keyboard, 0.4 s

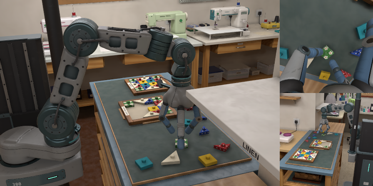R 115 480 825, 0 100 0, 99 0 -11, 31, tips 0 -25 158, 124 0 138, 0 25 158, -124 0 138. Base. Camera 547, -1 39 92, 100 4 0

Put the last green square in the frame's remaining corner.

> d5 f13 s3 q1
